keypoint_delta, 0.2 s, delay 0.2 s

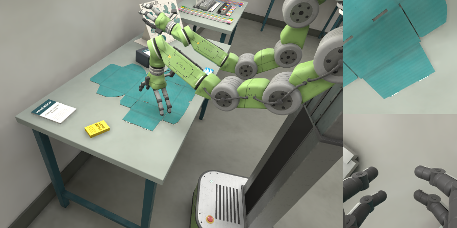R -81 366 1163, -81 -12 57, 30 75 59, 46, tips 18 -35 146, 18 27 146, -18 27 146, -18 -27 146. L 6 617 794, 2 100 -1, 55 -2 -84, 126, tips 18 94 132, 18 -94 134, -18 -94 134, -18 94 134. Base. Camera 1506, 9 65 76, 99 -13 0

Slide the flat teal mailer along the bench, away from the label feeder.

R510480516485485410472408450t500505500i500503501m500503501r500497501 L547496613406501476587498523t500500500i500500499m500500499r500500500 B500500500
